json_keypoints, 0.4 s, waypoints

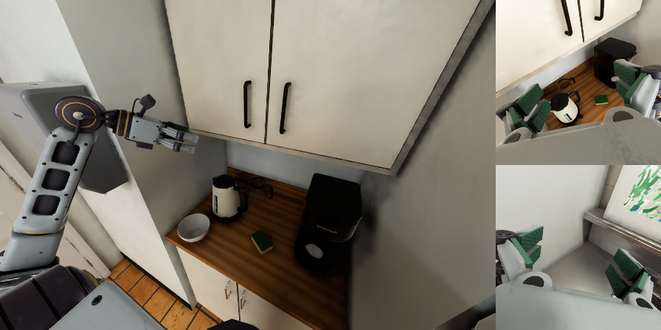R 452 -519 464, 72 60 -35, 58 -80 -17, 112. L 434 408 532, 76 -48 -44, -50 -86 8, 112. Camera 103 42 724, 76 40 -52, 46 -89 0
{"right": {"points": [365.6, -591.0, 506.1, 413.3, -466.4, 475.0, 489.9, -571.4, 452.1]}, "left": {"points": [342.4, 465.9, 585.3, 400.7, 351.5, 537.8, 466.3, 465.5, 526.9]}}

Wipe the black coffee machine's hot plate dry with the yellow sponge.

{"right": {"points": [365.6, -591.1, 506.2, 413.3, -466.6, 475.2, 489.9, -571.5, 452.4]}, "left": {"points": [434.9, 388.7, 494.7, 458.5, 256.0, 470.4, 559.5, 340.8, 463.8]}}
